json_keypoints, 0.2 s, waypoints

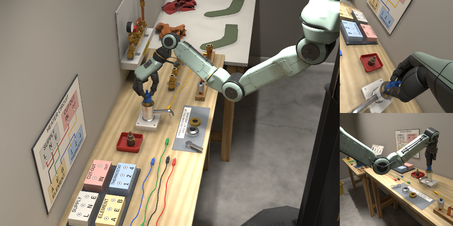R 653 -360 174, 0 0 -100, 98 18 0, 15, tips 19 37 149, 31 69 150, 8 73 150, -13 52 68. Base. Camera 866 1448 1471, -14 -78 -61, -98 18 -1
{"arm": {"points": [653.0, -360.7, 294.0, 635.8, -363.5, 174.0, 670.5, -357.3, 174.1], "thumb": [19.2, 36.7, 148.5], "index": [30.8, 69.2, 149.8], "middle": [8.0, 73.0, 149.8], "ring": [-13.3, 52.0, 67.5]}, "base": [0.0, 0.0, 0.000]}

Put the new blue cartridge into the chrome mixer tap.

{"arm": {"points": [653.0, -360.9, 288.9, 643.1, -362.4, 168.9, 663.3, -358.7, 168.9], "thumb": [18.8, 45.0, 146.5], "index": [29.6, 67.1, 149.3], "middle": [7.8, 67.1, 147.2], "ring": [-13.3, 52.1, 67.6]}, "base": [-0.1, 0.0, 0.000]}
